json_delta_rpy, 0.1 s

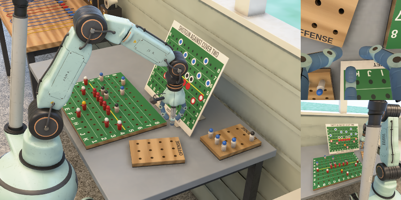R 433 -83 107, 1 6 -100, 50 86 5, 29, tips 0 -23 146, 20 11 147, -20 11 146. Base. Camera -284 -1264 1092, 39 74 -55, 89 -46 1

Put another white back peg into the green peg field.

{"arm": {"position": {"x": 15.7, "y": -18.0, "z": 0.1}, "rotation": {"roll": -0.3, "pitch": 0.1, "yaw": 0.0}, "grip": 0.20}}
